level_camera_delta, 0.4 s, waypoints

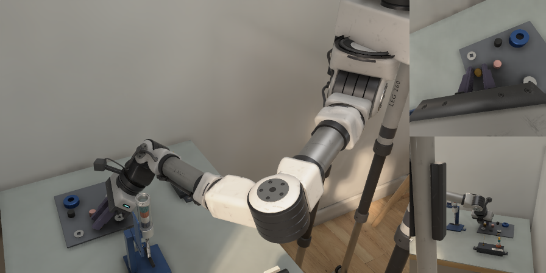R -262 696 686, -64 74 -20, -30 0 95, 20. Base. Camera 724, 0 55 84, 100 0 0

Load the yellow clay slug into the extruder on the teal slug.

R500500500500500500492
